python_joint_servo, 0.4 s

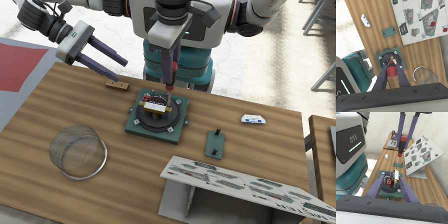R joints 116 83 -98 128 -37 61 131, 325 -134 1107, 2 83 -56, 100 -3 0, 56. L joints 152 12 -118 91 -30 86 139, 358 34 1166, 0 0 -100, 98 -21 0, 29. Torso joints 338. Base. Camera 747 111 1586, -53 -11 -84, -22 97 1
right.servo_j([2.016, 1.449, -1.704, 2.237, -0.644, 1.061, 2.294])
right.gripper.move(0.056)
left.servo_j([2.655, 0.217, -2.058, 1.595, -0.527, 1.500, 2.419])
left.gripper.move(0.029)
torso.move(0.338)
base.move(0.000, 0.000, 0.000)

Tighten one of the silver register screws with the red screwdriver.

right.servo_j([2.015, 1.448, -1.704, 2.235, -0.644, 1.061, 2.293])
left.servo_j([2.601, 0.238, -2.003, 1.608, -0.583, 1.508, 2.228])
left.gripper.move(0.019)
